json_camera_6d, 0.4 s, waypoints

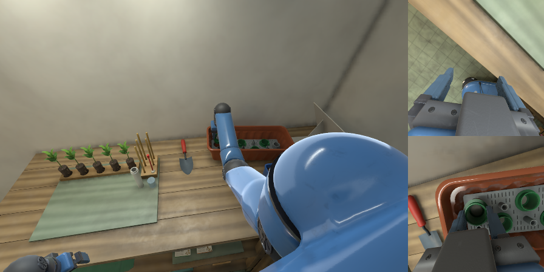R 83 1 1006, -1 53 85, 100 -5 4, 44. L -443 439 577, -16 57 81, 78 -42 46, 94. Base. Camera 793, 0 -73 -68
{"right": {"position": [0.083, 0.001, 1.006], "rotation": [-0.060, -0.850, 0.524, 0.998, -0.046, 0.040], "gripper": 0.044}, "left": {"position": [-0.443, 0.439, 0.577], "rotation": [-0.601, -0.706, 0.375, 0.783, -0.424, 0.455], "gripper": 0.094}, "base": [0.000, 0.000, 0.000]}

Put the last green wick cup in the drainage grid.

{"right": {"position": [0.083, 0.019, 1.025], "rotation": [-0.050, -0.854, 0.517, 0.999, -0.034, 0.039], "gripper": 0.035}, "left": {"position": [-0.443, 0.439, 0.577], "rotation": [-0.601, -0.706, 0.375, 0.783, -0.424, 0.455], "gripper": 0.094}, "base": [0.000, 0.000, 0.000]}
